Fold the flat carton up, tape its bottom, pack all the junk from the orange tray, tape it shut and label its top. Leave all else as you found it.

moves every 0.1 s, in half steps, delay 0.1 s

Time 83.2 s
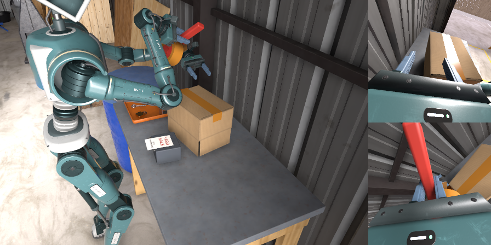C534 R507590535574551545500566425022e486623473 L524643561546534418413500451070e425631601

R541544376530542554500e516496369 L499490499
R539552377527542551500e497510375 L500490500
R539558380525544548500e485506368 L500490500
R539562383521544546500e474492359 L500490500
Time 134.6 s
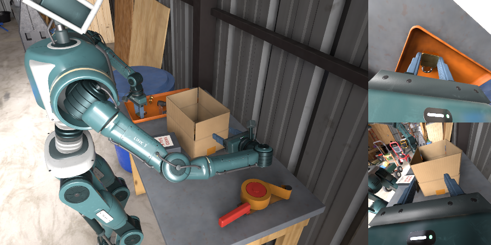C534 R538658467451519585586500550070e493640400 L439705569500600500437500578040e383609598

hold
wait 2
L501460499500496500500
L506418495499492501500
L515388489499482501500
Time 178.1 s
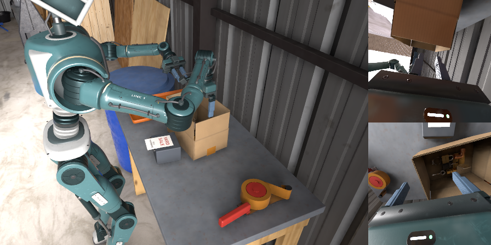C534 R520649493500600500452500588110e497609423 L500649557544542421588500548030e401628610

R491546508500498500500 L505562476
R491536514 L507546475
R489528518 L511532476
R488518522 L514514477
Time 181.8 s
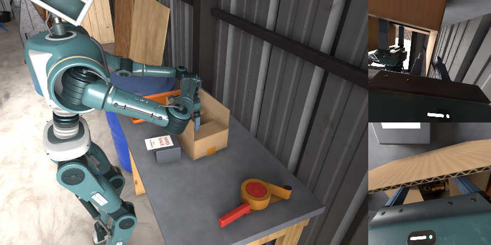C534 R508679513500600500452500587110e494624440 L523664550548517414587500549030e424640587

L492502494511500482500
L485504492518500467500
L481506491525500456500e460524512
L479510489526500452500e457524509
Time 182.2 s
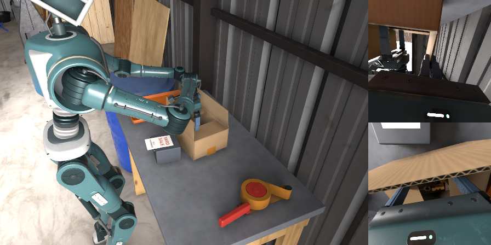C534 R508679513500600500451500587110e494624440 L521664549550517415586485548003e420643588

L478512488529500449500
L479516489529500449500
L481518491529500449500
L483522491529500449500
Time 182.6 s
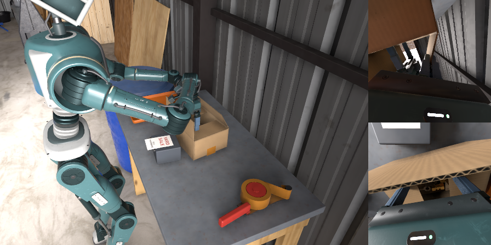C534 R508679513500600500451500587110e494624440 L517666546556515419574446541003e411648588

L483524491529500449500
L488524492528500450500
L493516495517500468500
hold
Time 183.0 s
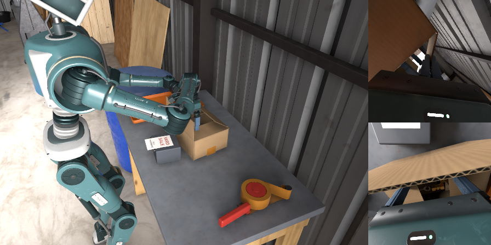C534 R508679513500600500451500587110e494624440 L513670544561509421548417527003e405655584

hold
L501502501501500499500
R497496503501498501460
R497450503501496501500
R497402503500492500500
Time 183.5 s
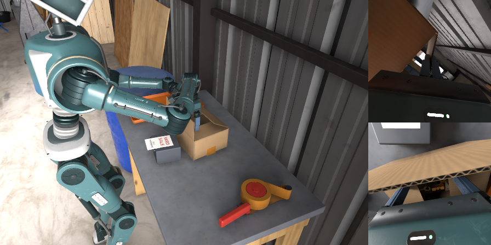C534 R508678513500600500451500587107e494624440 L513671544561509422544414525003e405655583

R494388505500472500500
R485400511500450500500
R478424515500436500500
R474446516499426501500
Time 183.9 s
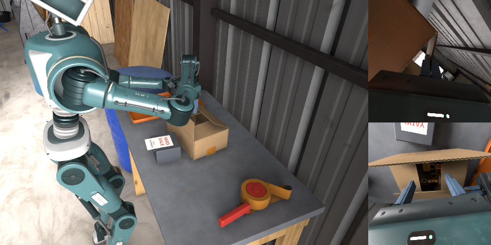C534 R506657514500600500435500576071e497615441 L513671544561509422544414525003e405655583

R474470516499424501500e505474514
R472488514500422500500e504480513
R472498514500422500500
R472500514500422500500
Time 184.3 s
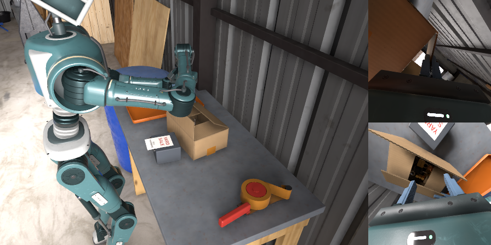C534 R500649518500600500404500529070e498610444 L513671544561509422544414525003e405655583

R472500514501422501500
R472502514501424501500
R477516513500436500500
R487532512500452500500
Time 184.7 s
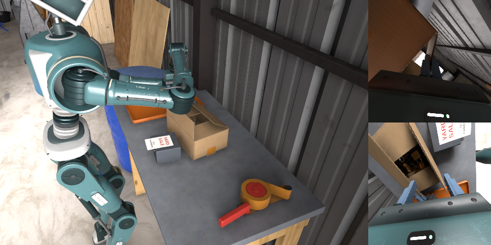C534 R494649521500600500404500472070e498609447 L513671544561509422544414525003e405655583

R504542513500472500500
R521544514
R533534518
R539518522
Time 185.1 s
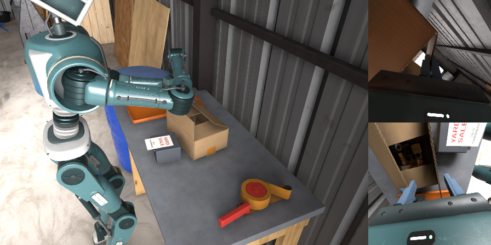C534 R494657523500600500413500451070e497612449 L513671544561509422544414525003e405655583

R540512523
R542518522
R539528522
R533538518
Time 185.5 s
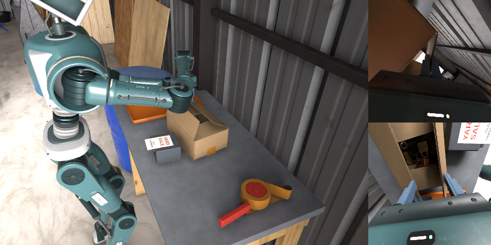C534 R502661528499600500413499451071e496612453 L513671544561509422544414525003e405655583

R526548514
R518550508
R510536505
hold
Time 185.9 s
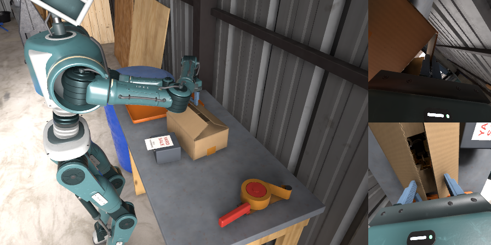C534 R507668531499600500413499451070e495615457 L513671544561509422544414525003e405655583

L503500500
hold
hold
R499516499499500501500 L503500500500500500515
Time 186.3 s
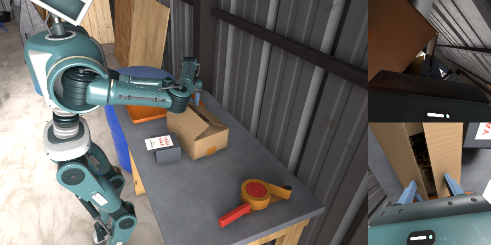C534 R507668531500600501413501451070e495615457 L513671544561509422543413525003e405656583

hold
hold
hold
L499502501
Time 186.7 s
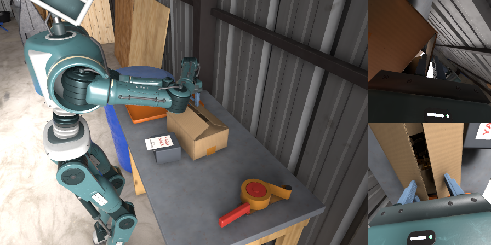C534 R508669531500600500413500451070e495615457 L513671544562508422543413525018e405656583

L498502504
L495502513
L488500525
L480500537
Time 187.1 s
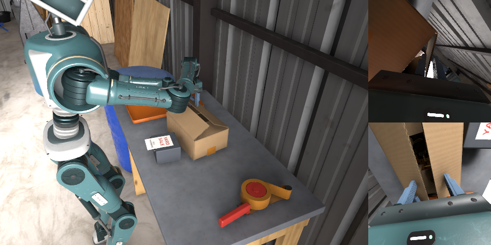C534 R508669531500600500413500451070e494615457 L512671545561508422543413524018e404655583

R499520499 L477500543
R499526499 L478500542
R499536499 L484502533
R499544499 L488502525
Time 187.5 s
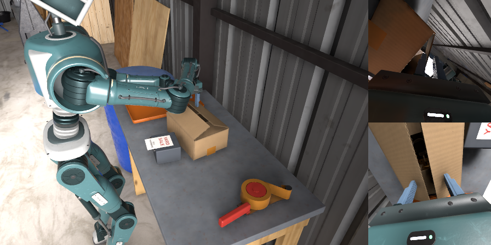C534 R508670531500600500413500451070e494616457 L507671553562509422543413524018e400655587

R497550497 L491502519
R497548497e496514498 L494502517
R499534496 L498502510e495494510
L500500503
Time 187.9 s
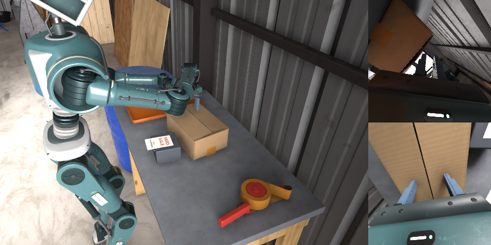C534 R508676532500600500413500451069e493618458 L505671558561509422543413524018e398654589

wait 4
L503502500
hold
L503502500
hold
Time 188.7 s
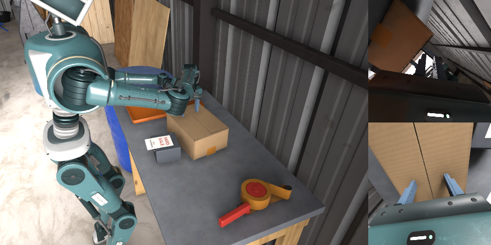C534 R508677532500600500413500451069e494618458 L505671558561508422543413524018e398654590

hold
R500462497500502500491 L502494514489500521500
R500410497 L502486526480500537500
R502388493500506500500 L502482528477500540500
R504400480499516501500 L499486523480500535500
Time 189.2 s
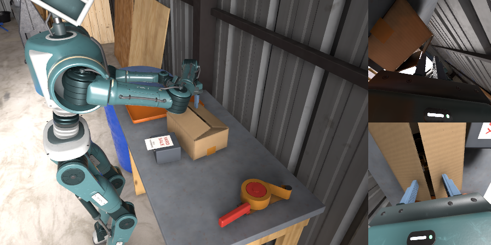C534 R508668531500600501413500451060e495614457 L505670561560511421554422531018e399651592

R515442448499534501500 L501490516488498522500
R525486418500548500500
R533508391500550500500e509506397
R536512383500544500500e502504392
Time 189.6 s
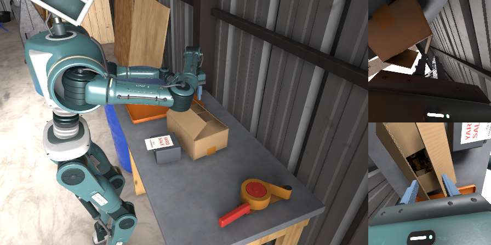C534 R511655521500600500404500472060e498610447 L505668564558513420567436538018e400649595

R537512377499538501500e494504389
R535512378499534501500e485502392
R537510377500532500500
R537512377500530500500
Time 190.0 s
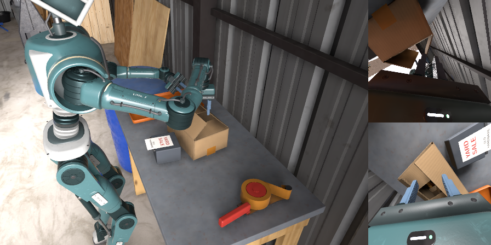C534 R519657495500600500400500502060e497610424 L505668564558513420566436538018e400649595

R535512378499528501500
R538512379499528501500
R538512379499528501500
R538512379499528499500
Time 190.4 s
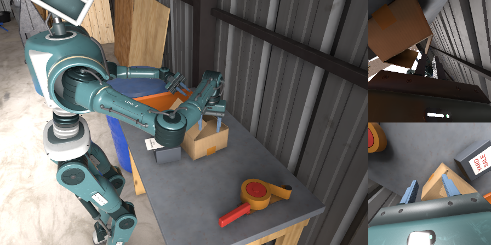C534 R527659469500600500403500523060e490610404 L505668564558513420566435538018e400649595

R537512377499528499500
R535512376500530500500e463480445
R536510380500532500500
R538510379499534499500
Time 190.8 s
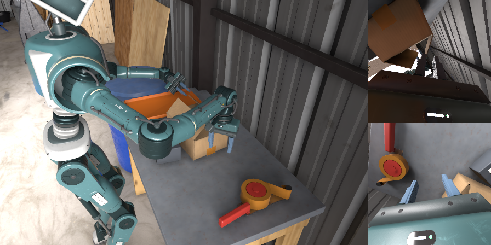C534 R535662443500600500410499544060e481607390 L505668564558513420566435538018e400649595

R538512376497536500500
R536512380500540500500
R532510392500552500500
R527508411499558499500
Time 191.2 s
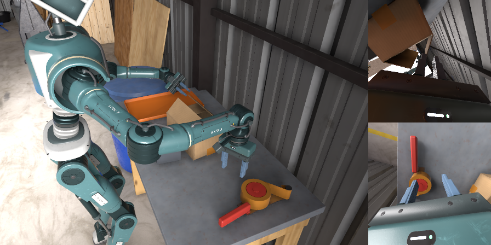C534 R543664417500600500425499566060e476605383 L505668564558513420566435538018e400649595

R515504448499538499500
hold
R501500499
hold
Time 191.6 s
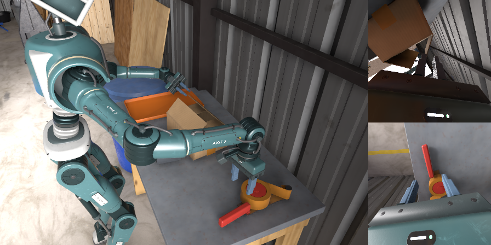C534 R547665404500600501446499584060e475605382 L505668564558513420566435538018e400649595

hold
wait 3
L500498500
hold
hold
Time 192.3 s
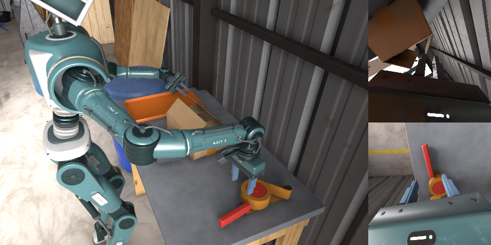C534 R547665404500600500446500584060e475605382 L505667564558513420566435538018e400649595

hold
R510554507
R521610514
R525632515e533546548
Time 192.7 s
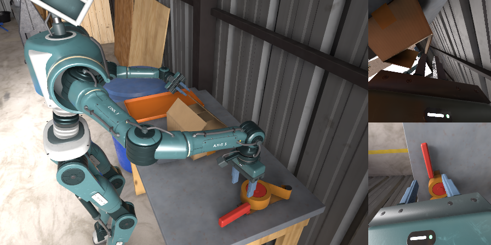C534 R548673405500600500446500584060e476606383 L505667564558513420566435538018e400649595

R519622512
R512602508
R504584502
R501558499
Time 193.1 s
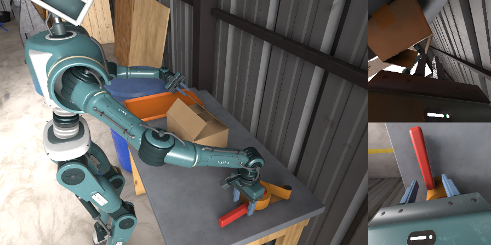C534 R552697408500600500446499584060e482617394 L505667564558513420566435538018e400649595

R500540500
R500520500
hold
hold
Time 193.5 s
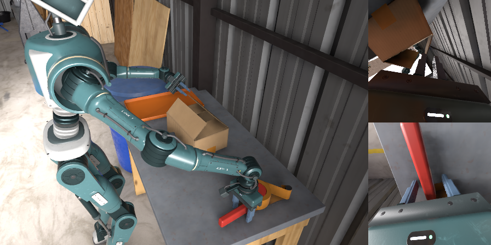C534 R552705408500600500446500584060e483621398 L505667564558513420566435538018e400649595

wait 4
R501498499
hold
hold
hold
R500500500500500500460
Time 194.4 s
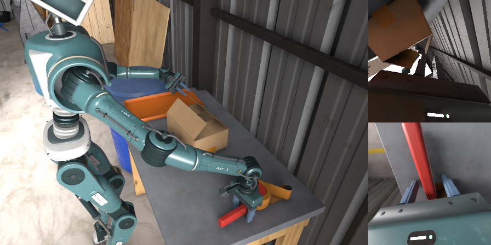C534 R552704407500600500446500584060e483621398 L505667564558513420566435538018e400649595

R500500500500500500460
R500500500500500500460
R500500500500500500460
R500500500500500500463
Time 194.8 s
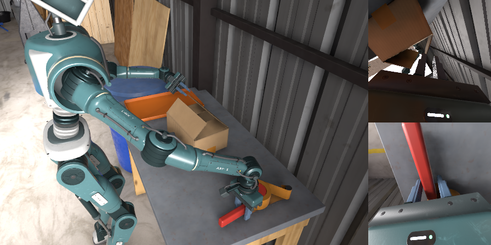C534 R552704407500600500446500584032e483621398 L505667564558513420566435538018e400649595

hold
hold
hold
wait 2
R501466501500498500500 L500500500500502500540
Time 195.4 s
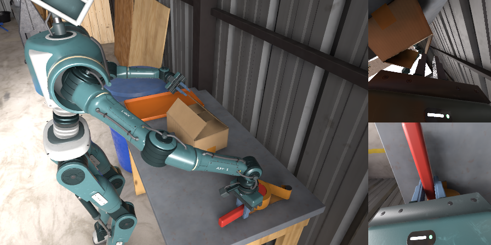C534 R552704407500600500446500584022e483621398 L505667564558513420566435538018e400649595

R500432503501494499500 L500500500504502499540
R505424509506480489500 L499500499515504492540
R508438515511462482500 L497498497528506486540
R509456522512446475500 L499498496538508479540
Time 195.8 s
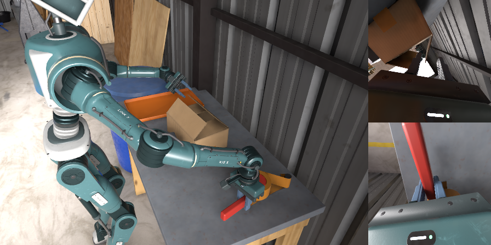C534 R552693408504600502437501578022e481616392 L505667564557517420565430531044e401648595

R510462529514438471500 L502496496544510476540
R510458540511434468500 L500492494548512475540
R511448547509436465500 L499488493549516477533
R512438557505434461500e474470469 L500486489548518478500
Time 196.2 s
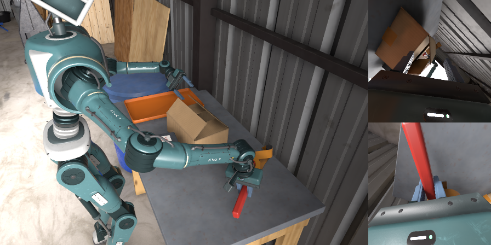C534 R554684415521596515410513541022e475612384 L505666563555533424552415501080e400645598

R513432561503436459500 L502484487545520478500
R514424571501436456500 L501480486546522477500
R514418574498440456500 L499478484546524479500e518468519
R514412577494442454500 L501476483545526481500e523466517
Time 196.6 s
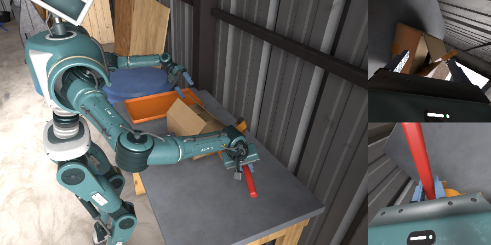C534 R557670429539587530410542496022e470607379 L506662560551550430535414463100e402640602

R513406580492444450500 L501474483545528481500
R512408581489448450500 L501472483542530483500
R512404584487450447500 L501472483542532483500
R512404584483452445500 L502472482540534485500
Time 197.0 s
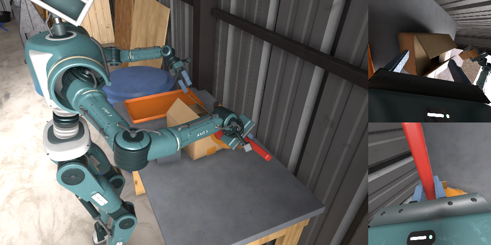C534 R560650446555572542441569459022e469605378 L506657556545565439512428432100e407633605

R512406581481454444500 L499474482542536486500
R511408580480458442500 L501472483540538488500
R511412574479462441500 L499474484539538489500
R510416573476466441500 L501476486537538490500
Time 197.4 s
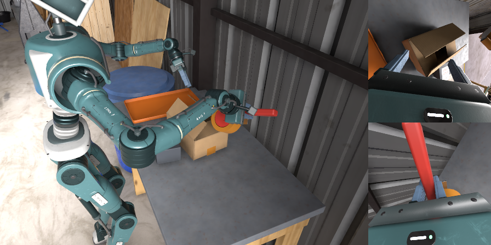C534 R562630463567553552491575435022e473605380 L506651552537578450484452414100e416626604

R508418568474468439500 L498478486536540492500
R507428558473474438500e519498518 L498480489534542496500
R506434551472476436500e516504518 L499482490534544496500
R505444544470480435500e513512518 L499484493534544496500
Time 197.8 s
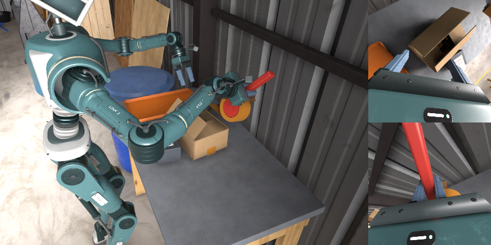C534 R564614477575530559538552424022e477606385 L506647550528588462455477414100e424619602

R503456536469486436500e509514513 L497488497531544499500
R502462528469488434500e507522513 L497492497531546501500
R500468521469490436500 L497494500528544501500
R498482510480496461500 L499496499517528501500
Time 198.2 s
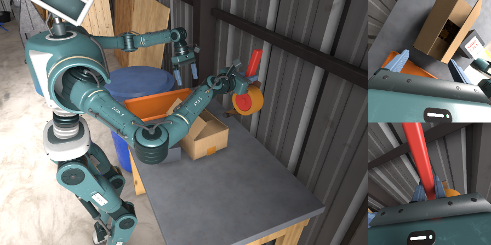C534 R565605484578506563562509422022e480610388 L506645549518595476428497431100e431612598

R497492503492500485500
L499500501
R500498500 L499500501500498500500
hold
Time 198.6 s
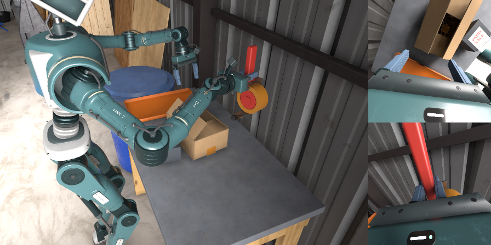C534 R565603485578501563563496422022e480612389 L505644549516597480422500437100e433610596

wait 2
B498504496
B496511489
B493520481
B491526474
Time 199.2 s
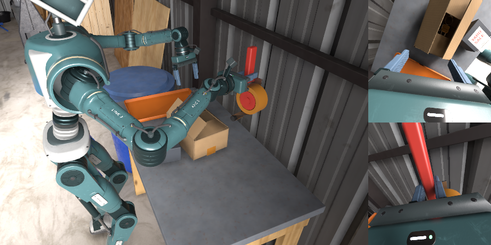C534 R564604484578501562562497422022e477612390 L505644548516597480422500438100e433610597

B489530470
B489532469
B489531470
B490528472
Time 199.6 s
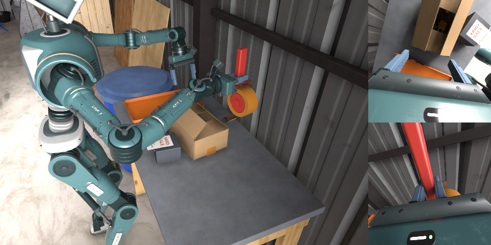C534 R554603479583501555555497417022e460612392 L501644548514597478417500444100e434610603

B492523477
B495516484
B498508492
hold
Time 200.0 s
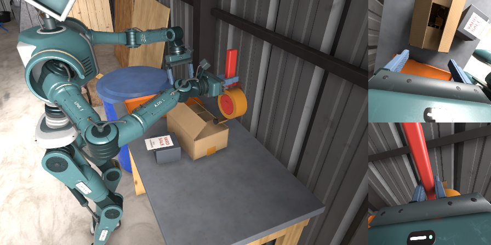C534 R546603476587501549549497413022e446612396 L498644549513597477413500450100e435610608

hold
hold
hold
hold
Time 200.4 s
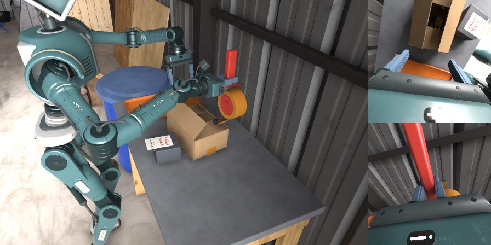C534 R546603476587501549549497413022e446612396 L498644548513597477413500451100e435610608

hold
R494544500 L514532468472500485500
R490588498 L530564438446502468500
R492606500 L530578438443502468500
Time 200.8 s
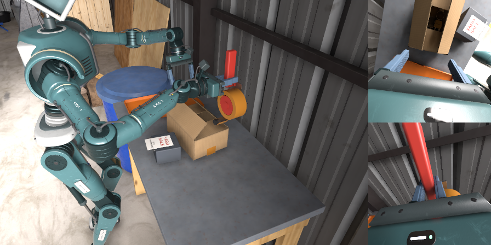C534 R546606476587501549549496413022e445614396 L499647546517594470413500451100e434613609

R493594501 L525576447453500472500
R491586502 L517576465470500482500
R494574505 L509574481482500489500
R494556508 L505566490492500494500
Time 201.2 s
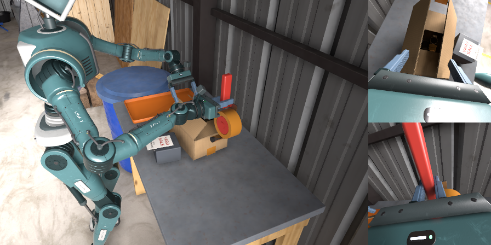C534 R544628476587501549549497413022e440629399 L504663535532574441413500451100e425632609

R491538514 L502562496
R491522517 L500556497500500500500
R491512519 L499546499
R489504524 L497536503
